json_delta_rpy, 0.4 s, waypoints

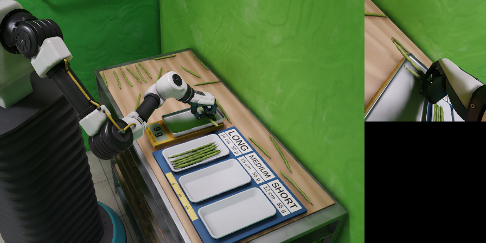R 388 -518 57, 4 -23 -97, 81 -56 17, 0, tips 18 35 106, 19 56 108, 7 44 67, -10 41 59, -22 41 54. Base. Camera -597 -1001 966, 65 39 -65, 51 -86 0

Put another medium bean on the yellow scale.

{"arm": {"position": {"x": 0.8, "y": -0.9, "z": -8.8}, "rotation": {"roll": 0.0, "pitch": 0.0, "yaw": 0.1}, "thumb": {"thumb_x": -0.2, "thumb_y": 2.2, "thumb_z": -1.2}, "index": {"index_x": 0.9, "index_y": -2.6, "index_z": -2.0}, "ring": {"ring_x": -0.2, "ring_y": 0.1, "ring_z": 0.0}, "little": {"little_x": 0.4, "little_y": 0.1, "little_z": -0.1}}}
